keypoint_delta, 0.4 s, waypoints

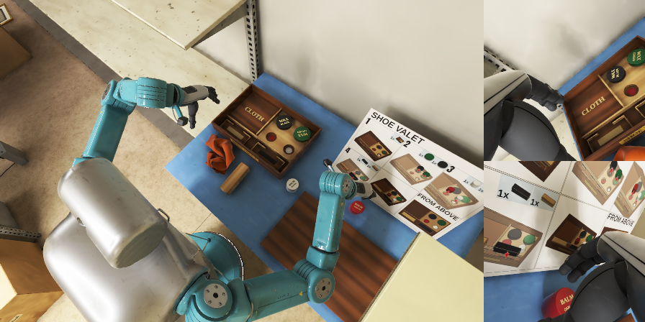R 293 905 255, 0 100 3, 100 0 0, 61, tips 15 9 124, 21 85 125, 4 85 125. L -195 661 472, 0 100 0, -62 0 -79, 96, tips 15 12 123, 21 -106 124, 4 -106 125. Base. Camera 987, -10 91 41, 99 11 0

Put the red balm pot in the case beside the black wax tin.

R526503468495501490504501496t500500500i500500500m500500500 L500500500
